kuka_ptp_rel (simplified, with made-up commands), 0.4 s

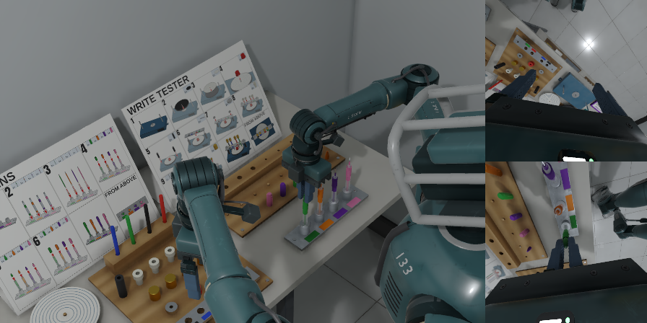R joints 82 76 -82 124 -92 91 168, 361 -314 987, 0 0 -100, -87 49 0, 10. L joints 126 27 -103 87 -58 97 -122, 452 110 1203, 0 0 -100, 0 100 0, 110. Torso joints 425. Base. Camera 144 819 2134, 23 -71 -67, -96 -27 -4

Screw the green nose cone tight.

R: PTP_REL {A1 -0.06, A2 0.06, A3 0.01, A4 0.13, A5 -0.14, A6 -0.12, A7 -0.07}
R: GRIP(25.3)
L: PTP_REL {A1 0.01, A2 0.06, A3 0.00, A4 0.07, A5 0.00, A6 -0.01, A7 0.01}
